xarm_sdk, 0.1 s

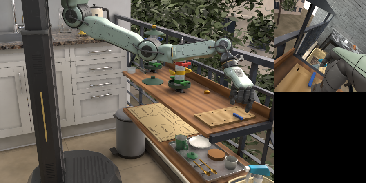R 749 -483 77, 0 0 -100, 22 -98 0, 44, tips 19 13 149, 19 99 151, 8 52 90, -14 49 79. Base. Camera 78 -1511 570, 19 91 -36, 98 -20 1
arm.set_servo_cartesian([748.9, -483.3, 76.7, -179.9, 0.0, 12.6])
arm.set_gripper_position(323)
arm.move_thumb(19.0, 13.1, 148.9)
arm.move_index(19.3, 99.5, 150.5)
arm.move_middle(8.3, 52.5, 90.0)
arm.move_ring(-13.7, 48.5, 79.4)
base.move(0.0, 0.0, 0.0)

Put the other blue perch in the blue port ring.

arm.set_servo_cartesian([749.1, -482.6, 72.5, -180.0, -0.1, 12.6])
arm.set_gripper_position(322)
arm.move_thumb(19.1, 12.8, 148.9)
arm.move_index(19.3, 99.7, 150.5)
arm.move_middle(8.2, 52.4, 90.0)
arm.move_ring(-13.7, 48.6, 79.3)
base.move(0.1, 0.0, 0.0)
